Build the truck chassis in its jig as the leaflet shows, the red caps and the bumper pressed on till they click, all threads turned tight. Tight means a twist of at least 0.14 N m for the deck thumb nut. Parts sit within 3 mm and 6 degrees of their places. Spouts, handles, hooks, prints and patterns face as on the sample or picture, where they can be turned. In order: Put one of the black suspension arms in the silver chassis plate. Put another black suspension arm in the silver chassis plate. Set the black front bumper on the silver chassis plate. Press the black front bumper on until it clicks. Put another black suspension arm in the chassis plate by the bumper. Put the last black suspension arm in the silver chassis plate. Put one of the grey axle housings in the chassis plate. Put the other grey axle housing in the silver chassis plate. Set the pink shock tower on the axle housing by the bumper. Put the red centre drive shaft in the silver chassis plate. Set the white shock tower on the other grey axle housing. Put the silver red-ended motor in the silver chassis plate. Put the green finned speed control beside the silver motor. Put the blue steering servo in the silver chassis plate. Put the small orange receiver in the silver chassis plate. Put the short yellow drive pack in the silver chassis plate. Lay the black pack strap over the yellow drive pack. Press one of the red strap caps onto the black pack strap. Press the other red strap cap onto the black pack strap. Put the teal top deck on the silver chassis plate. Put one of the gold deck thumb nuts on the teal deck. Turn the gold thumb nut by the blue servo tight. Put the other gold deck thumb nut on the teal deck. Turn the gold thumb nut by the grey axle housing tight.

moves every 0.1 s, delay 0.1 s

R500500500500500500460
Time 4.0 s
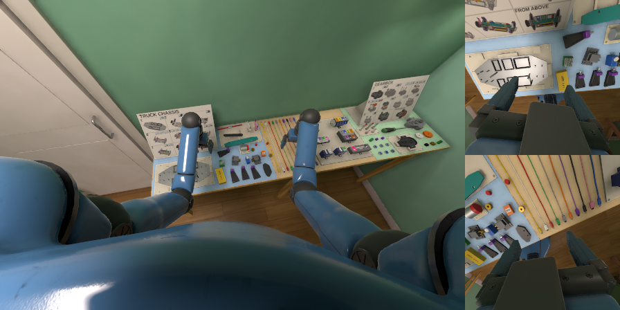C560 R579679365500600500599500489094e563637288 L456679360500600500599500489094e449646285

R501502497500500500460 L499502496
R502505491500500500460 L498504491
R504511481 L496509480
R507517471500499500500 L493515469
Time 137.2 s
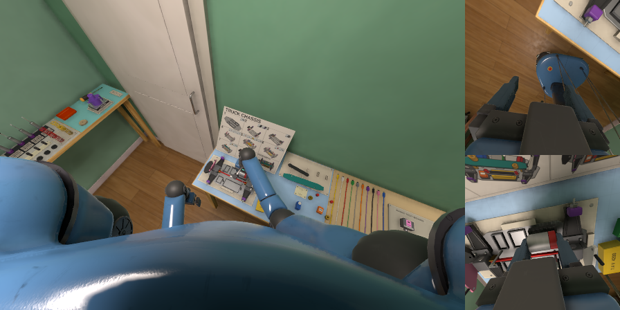C560 R514716342497600502589503455053e543647267 L442708298500600500599500489094e449644218

R502501499
R502501499
R501502499499500499500
R500505499
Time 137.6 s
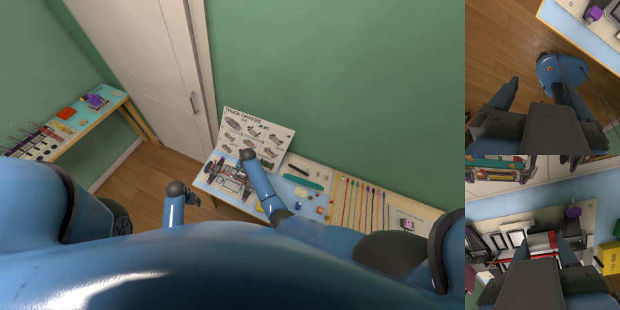C560 R514717341497600502589503455053e544647266 L442708297500600500599500489094e449644218

R499506500499500498500
R499505501499500498500
R499503501
hold
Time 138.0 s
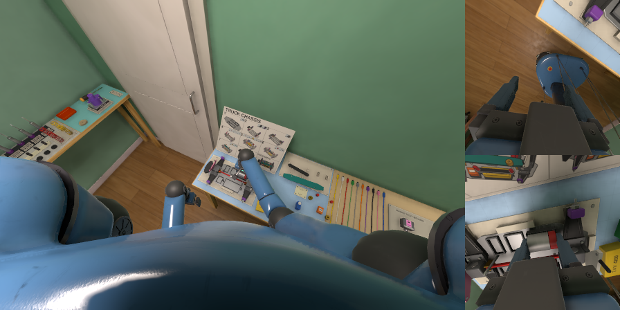C560 R514719342500600500589500455053e542647268 L442708298500600500599500489094e449644218

R500500500500500500500
hold
hold
R500500500500500500510
R499500500500500500509
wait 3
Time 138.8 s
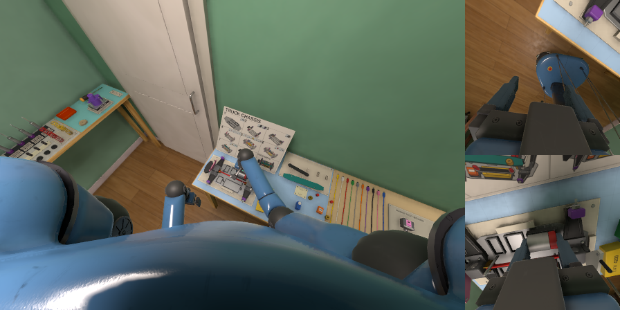C560 R514719342500600500589500455059e542647268 L442708298500600500599500489094e448644218

R500500500
hold
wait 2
R500495499
R500490500
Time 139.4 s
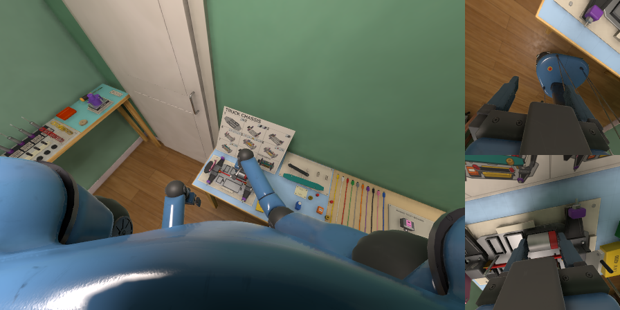C560 R514719342500600500589500455062e542647268 L442708298500600500599500489094e449644218

R500482500
R502477500500500500486
R508481502
R515488505500501500500
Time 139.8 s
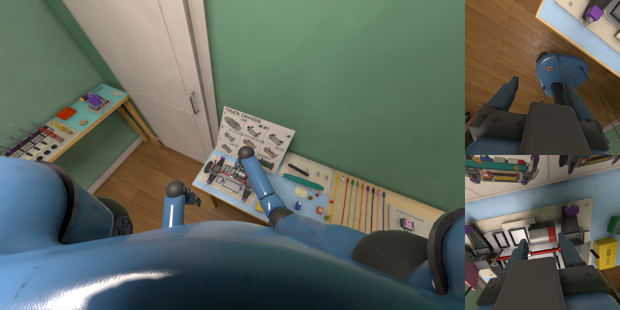C560 R514712342500600500589500455062e543647267 L442708298500600500599500489094e449644218

R525494507
R536498508500502500500
R546500504500502500500
R552500496500502500500
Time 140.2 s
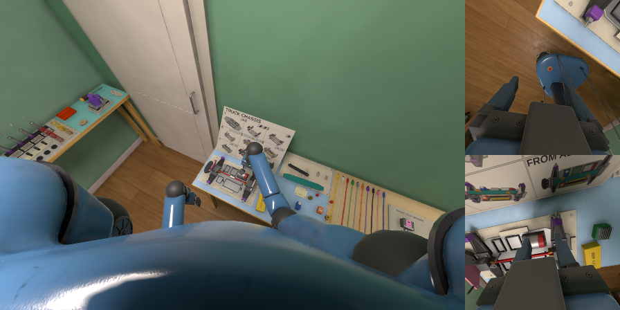C560 R525709344500600500588500453048e546647267 L442708298500600500599500489094e449644218

R550500480500503499500
R543500467500503499500
R532501458500502500500
R521502455500502500500
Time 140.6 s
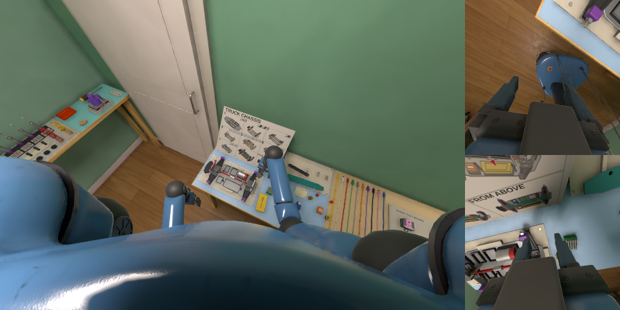C560 R546709337500600500587500450048e552650257 L442708297500600500599500489094e448644218

R512507462500502499500
R506513472
R503513484
R501510493
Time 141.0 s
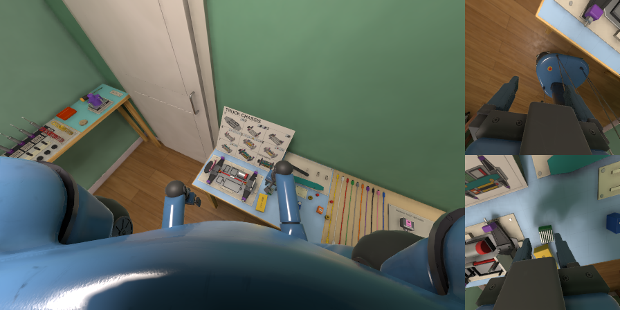C560 R553712320500600500585500448048e553651241 L442708298500600500599500489094e449644218

R500506497
R500503499500501500500
hold
hold
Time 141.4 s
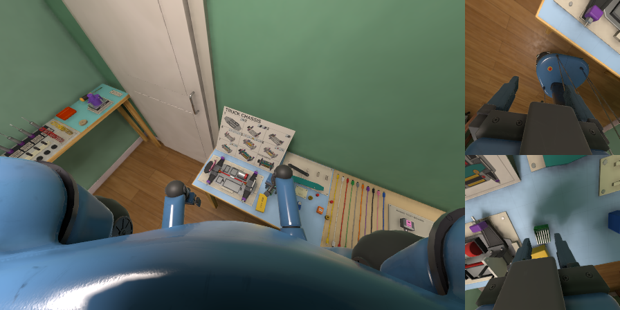C560 R553715318500600500585500447048e553651238 L442708298500600500599500489094e449644218

hold
hold
hold
R500503500
R500507499
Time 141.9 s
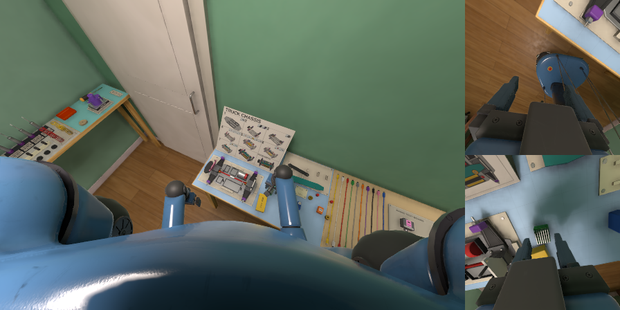C560 R553715318500600500585500447048e553651238 L442708298500600500599500489094e449644218

R500512499
R499516499
R499514500
R500508500
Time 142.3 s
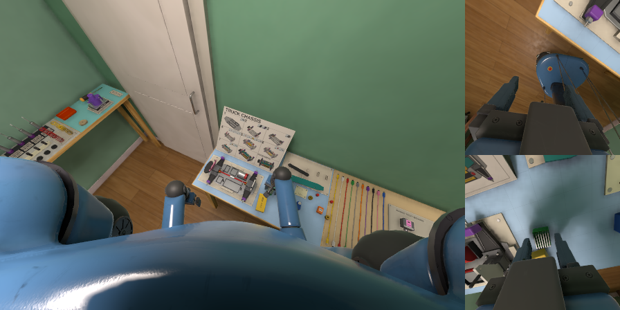C560 R553720318500600500585500447048e553651239 L442708298500600500599500489094e449644218

R500504500
hold
hold
R500499500500500500460
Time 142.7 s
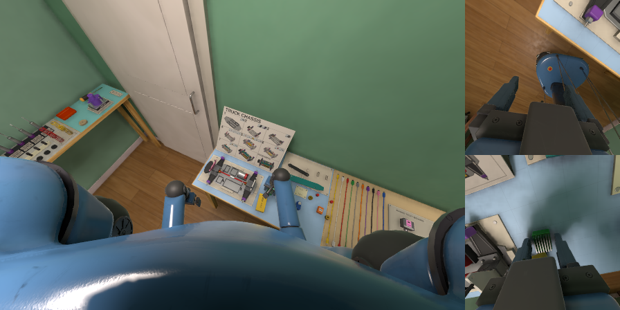C560 R553723318500600500585500447048e553651239 L442708298500600500599500489094e449644218

R500499500500500500460
R500500500500500500460
hold
R500500500500500500460
R500499500500500500466
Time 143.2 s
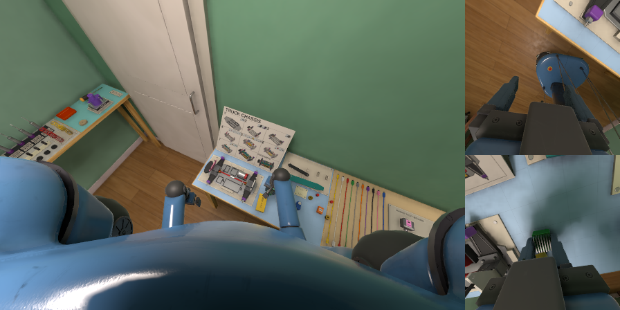C560 R553723318500600500585500447033e553651239 L442708298500600500599500489094e449644218

hold
hold
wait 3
R500495500
R500489500
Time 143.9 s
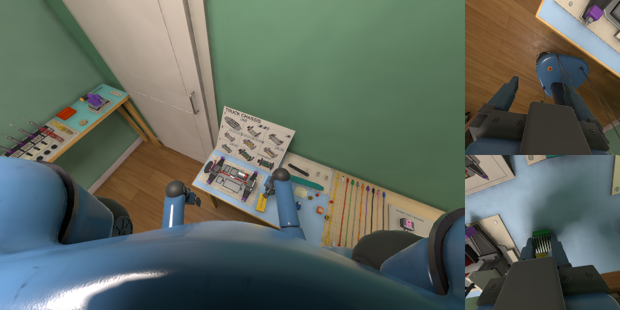C560 R553722318500600500585500447033e553651239 L442708298500600500599500489094e449644218

R499479504
R497472509
R493471519500499500500
R489474529500498500500
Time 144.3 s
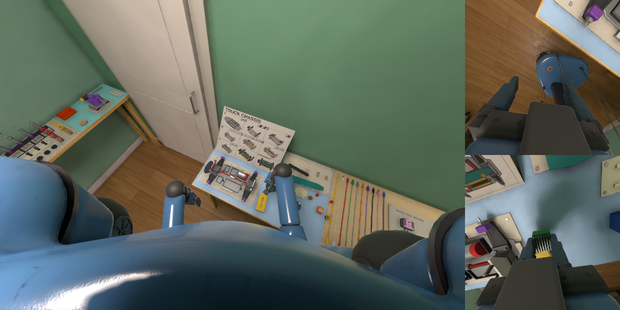C560 R552712321500600500585500447033e553651240 L442708298500600500599500489094e449644218

R481483540501498500500
R474492546501498501500
R465496544501498501500
R457498539502498501500
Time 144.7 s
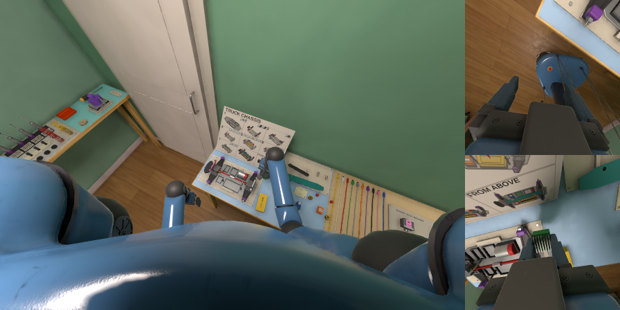C560 R543706339499600501587501450033e551650256 L442708298500600500599500489094e448644218

R450499529503497501500
R445499518
R444500508502498501500
R447500501502498501500
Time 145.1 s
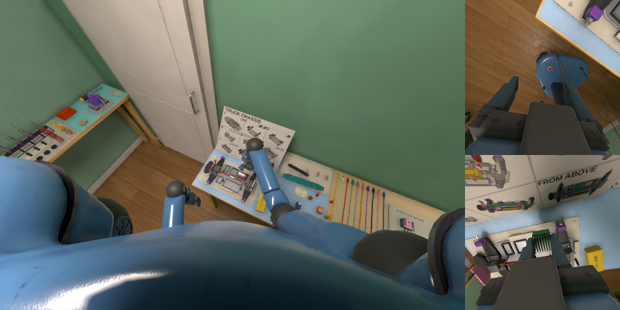C560 R520706350499600504588503453033e545646271 L442708298500600500599500489094e449644218

R457505496501498501500
R467510495
R479518496501499501500
R489523497
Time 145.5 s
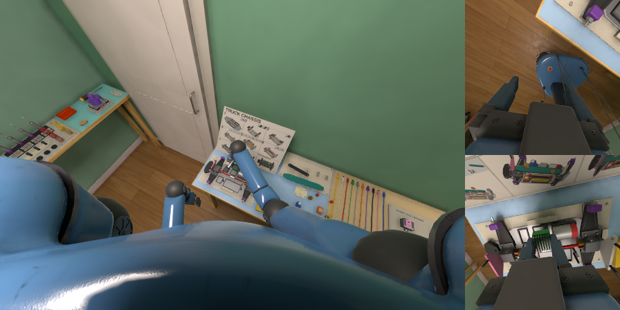C560 R502709349498600505589504455033e538644274 L442708298500600500599500489094e449644218

R497519498
R500511499
R501506500
R500503500
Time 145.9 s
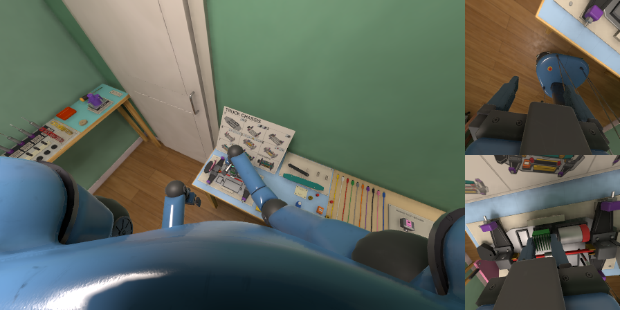C560 R500717349498600506590505456033e536643275 L442708298500600500599500489094e449644218

hold
hold
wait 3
R500502500
R501505499
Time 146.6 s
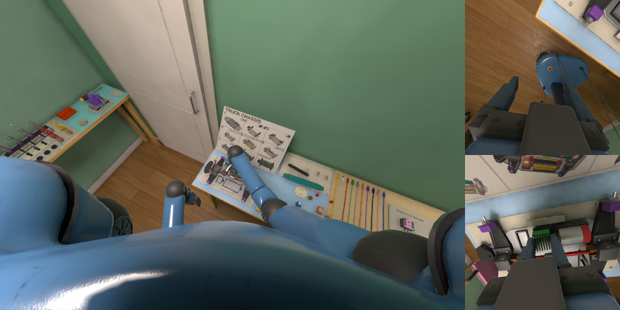C560 R500717349498600506590505456033e536643275 L442708298500600500599500489094e449644218

hold
R501501498
R501501496
R501501495
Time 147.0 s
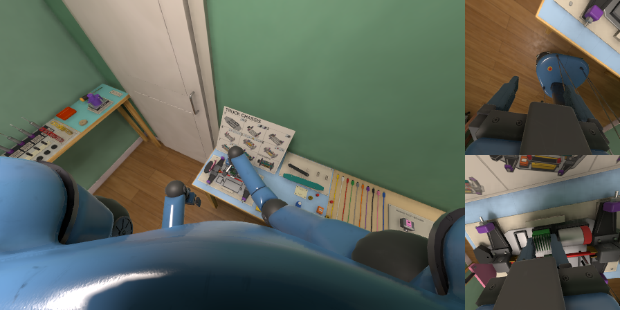C560 R500718348498600506590505456033e536643274 L442708298500600500599500489094e449644218

R501502497499500500500
R501503498497500499500
R500505500496500498500
R500506501495500498500
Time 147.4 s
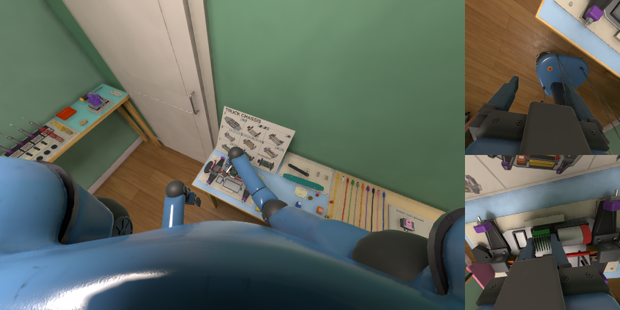C560 R501719348498600505589504456033e536643274 L442708298500600500599500489094e449644218

R500503501496500499500
hold
hold
R499501500500500500510
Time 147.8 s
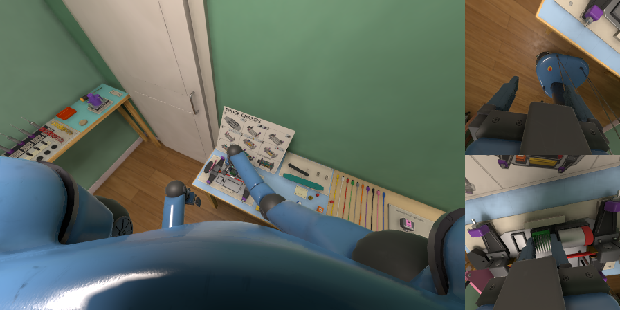C560 R501720348500600500590500455033e535641279 L442708298500600500599500489094e449644218

R499501501500500500506
hold
hold
hold
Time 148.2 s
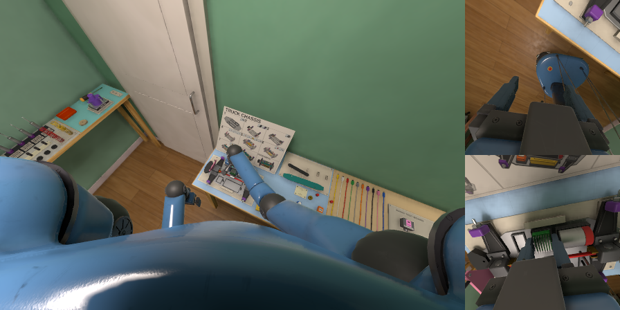C560 R500721348500600500590500455042e534641279 L442708298500600500599500489094e449644218

R500500500
hold
hold
hold
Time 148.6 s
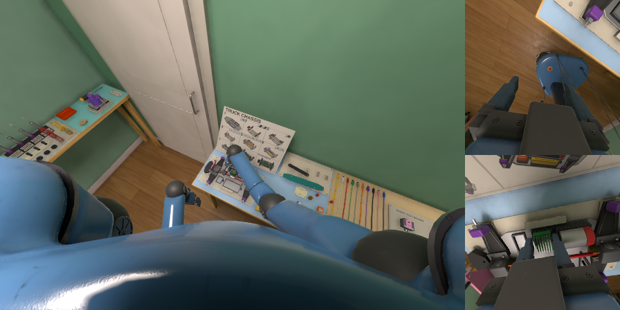C560 R500721348500600500590500455039e534641279 L442708298500600500599500489094e449644218

hold
R500495500
R501488500
R503479498
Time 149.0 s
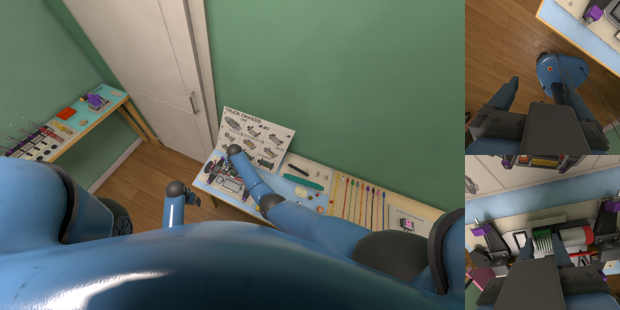C560 R500719348500600500590500455039e534641279 L442708298500600500599500489094e449644218

R506470496500499500495
R514464492
R523464486
R534470480
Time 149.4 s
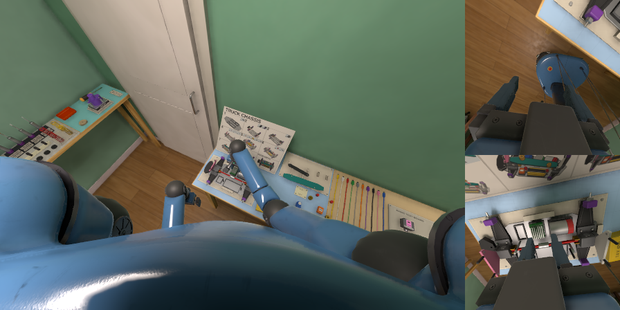C560 R505705346499600500590501456034e538644274 L442708298500600500599500489094e449644218

R543479475499499499500
R549489472
R552496470500499500500
R553499469500498500500
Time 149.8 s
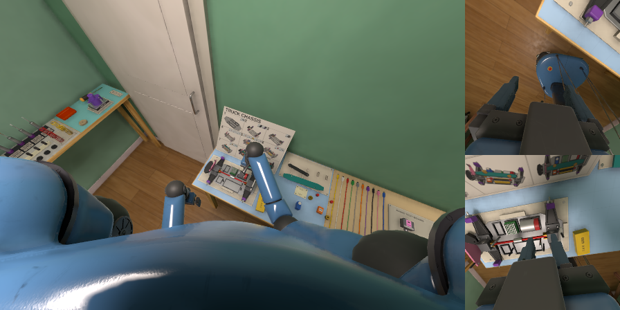C560 R524697335500600500590500457034e546649261 L442708298500600500599500489094e449644218

R553500470
R553501470499499499500
R553501470499499499500
R553501470500499499500
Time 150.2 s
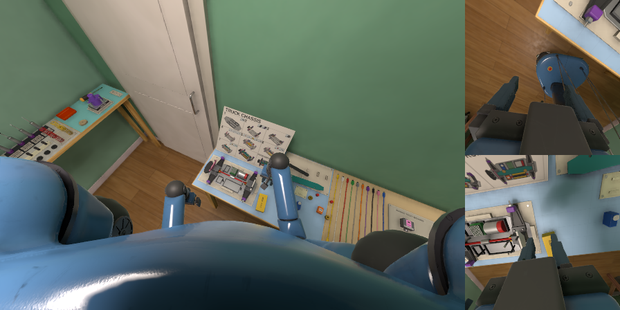C560 R547697321499600500591501459034e552651244 L442708298500600500599500489094e449644218

R553501469500499499500
R553502469500499499500
R552505470500498499500
R548514472
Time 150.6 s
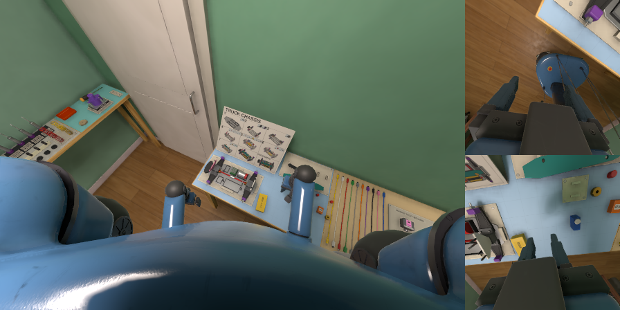C560 R570697308499600500592501461034e551651232 L442708298500600500599500489094e449644218

R542523476499499499500
R534529481
R524530486
R514523492
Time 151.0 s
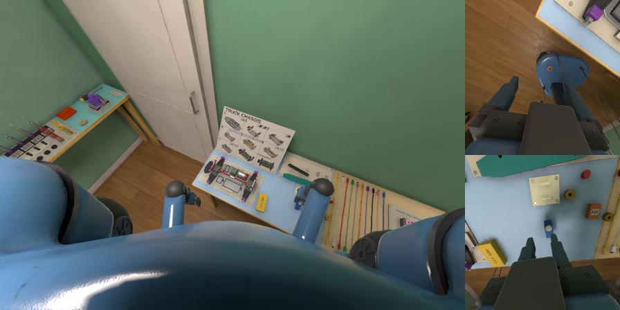C560 R587708298499600500593501463034e546650230 L442708298500600500599500489094e449644218

R506514497
R502506499
R500503499
hold
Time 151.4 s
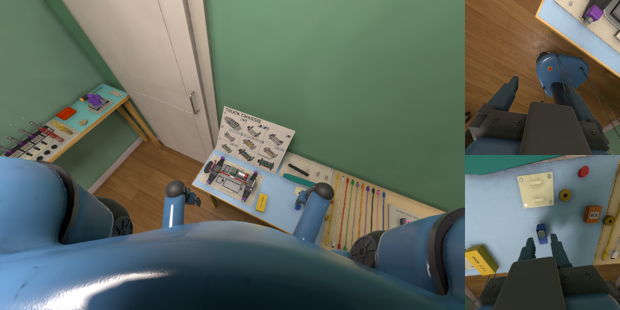C560 R590713297500600500593500463034e546650230 L442708298500600500599500489094e449644218

hold
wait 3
R500503500
R500508500500501500500
R500514500
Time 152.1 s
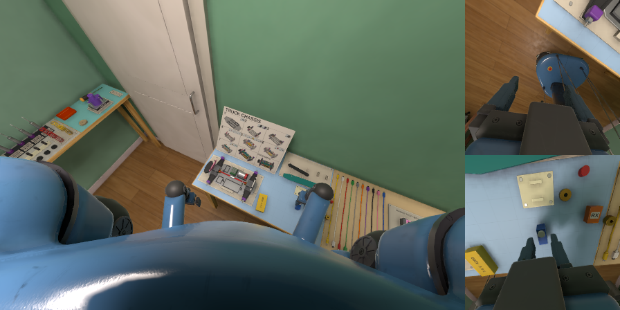C560 R590714297500600500593500463034e546650230 L442708298500600500599500489094e449644218

R500517500
R500514500
R500509501
R500504501
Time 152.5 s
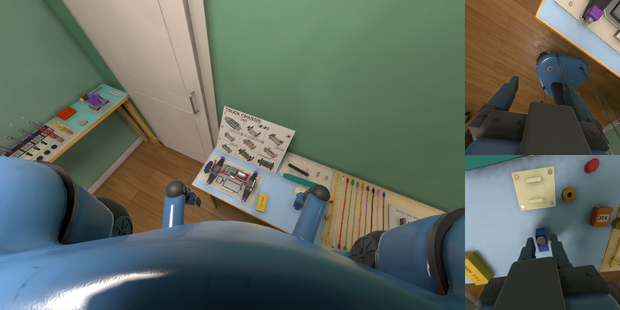C560 R589720296500600500592500462034e546651231 L442708298500600500599500489094e449644218

R500501500
hold
R500499500500500500466
hold
R500500500
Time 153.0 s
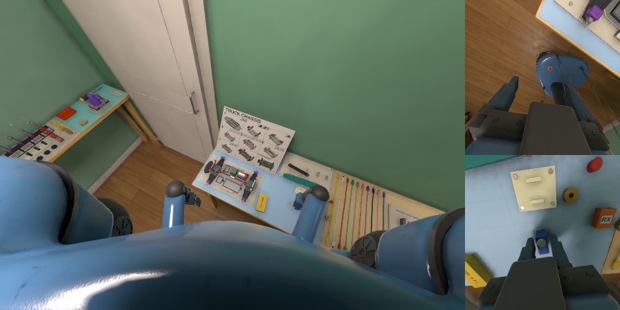C560 R590721297500600500592500462034e546651231 L442708298500600500599500489094e449644218

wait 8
R500501500
hold
hold
R500496500
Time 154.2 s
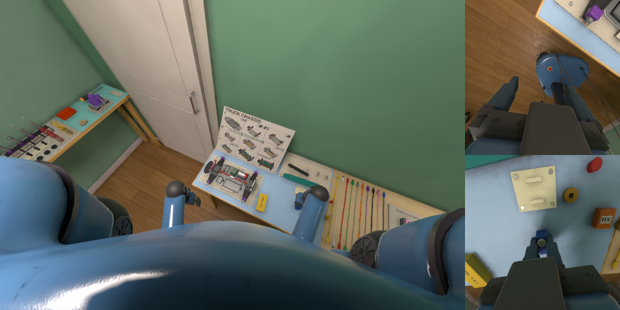C560 R590722297500600500592500462019e546651231 L442708298500600500599500489094e449644218

R499490500
R498479503
R495471508
R488470517501501500500
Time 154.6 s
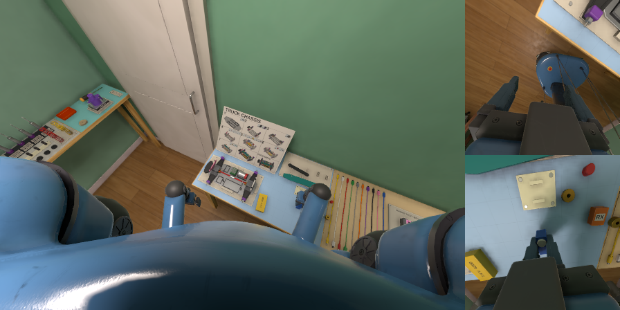C560 R589715298500600500592500462019e546650230 L442708298500600500599500489094e448644218

R482474526
R474483535
R467492541501501502500
R463497543
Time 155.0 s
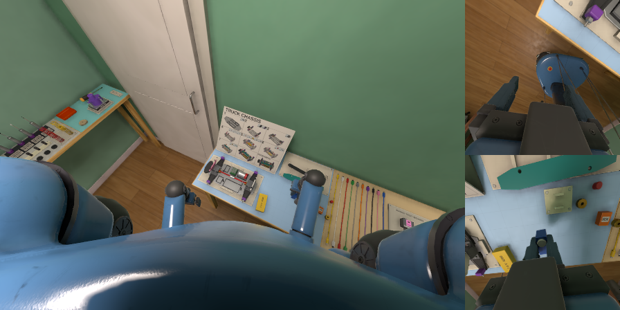C560 R579705311500600501592500461019e550651235 L442708298500600500599500489094e449644218

R459499542501501502500
R456500540
R454500537502501501500
R452500535502501501500
